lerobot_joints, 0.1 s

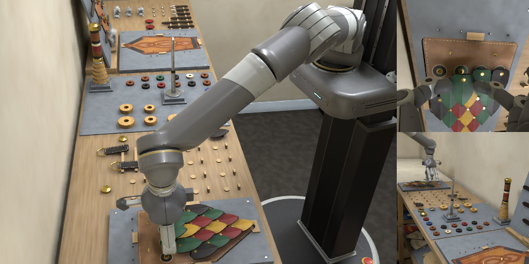R joints -44 67 -35 65 10 76 91, 671 272 51, -6 -12 -99, -21 -97 13, 34, tips 0 -30 158, 30 115 164, 0 27 160, -30 116 165. Torso joints 830. Base. Camera 864 953 861, -30 -75 -59, -93 36 2
{"j1.pos": -44.0, "j2.pos": 66.7, "j3.pos": -35.1, "j4.pos": 64.7, "j5.pos": 9.5, "j6.pos": 75.5, "j7.pos": 91.2, "grip.pos": 22, "thumb_x.pos": 0.0, "thumb_y.pos": -29.8, "thumb_z.pos": 157.8, "index_x.pos": 30.3, "index_y.pos": 115.2, "index_z.pos": 164.0, "middle_x.pos": 0.0, "middle_y.pos": 27.4, "middle_z.pos": 160.2, "ring_x.pos": -30.3, "ring_y.pos": 115.7, "ring_z.pos": 164.5, "t1.pos": 830.2, "forward.pos": 0.0, "left.pos": 0.0, "turn_left.pos": 0.0}

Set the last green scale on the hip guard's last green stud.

{"j1.pos": -43.9, "j2.pos": 67.3, "j3.pos": -34.9, "j4.pos": 64.6, "j5.pos": 10.1, "j6.pos": 74.7, "j7.pos": 91.5, "grip.pos": 20, "thumb_x.pos": 0.0, "thumb_y.pos": -29.0, "thumb_z.pos": 157.3, "index_x.pos": 30.3, "index_y.pos": 115.5, "index_z.pos": 164.4, "middle_x.pos": 0.0, "middle_y.pos": 25.7, "middle_z.pos": 158.9, "ring_x.pos": -30.3, "ring_y.pos": 115.6, "ring_z.pos": 164.6, "t1.pos": 830.2, "forward.pos": 0.0, "left.pos": 0.0, "turn_left.pos": 0.0}
